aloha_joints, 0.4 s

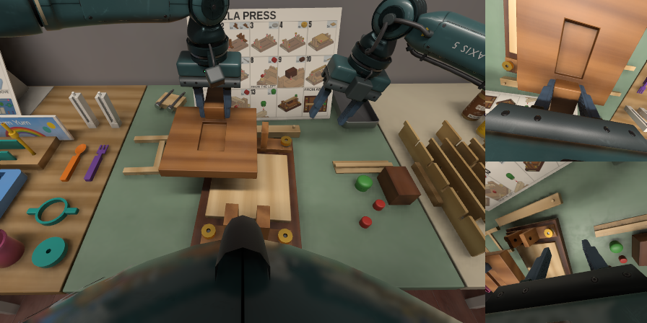R joints 83 44 -79 88 -86 84 47, 523 -191 155, 3 25 -97, -7 -97 -25, 60. L joints 104 17 -107 80 105 -81 -122, 514 59 174, 1 1 -100, 2 100 1, 42. Torso joints 381. Base. Head 0 51. Camera 106 0 503, 63 0 -78, 0 -100 0
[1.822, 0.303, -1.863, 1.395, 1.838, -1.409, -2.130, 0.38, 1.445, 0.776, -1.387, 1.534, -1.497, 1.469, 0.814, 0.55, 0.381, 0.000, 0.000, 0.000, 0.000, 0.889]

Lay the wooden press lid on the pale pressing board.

[1.783, 0.141, -1.860, 1.398, 1.829, -1.361, -1.998, 0.29, 1.446, 0.776, -1.386, 1.536, -1.496, 1.470, 0.816, 0.54, 0.381, 0.000, 0.000, 0.000, 0.000, 0.888]
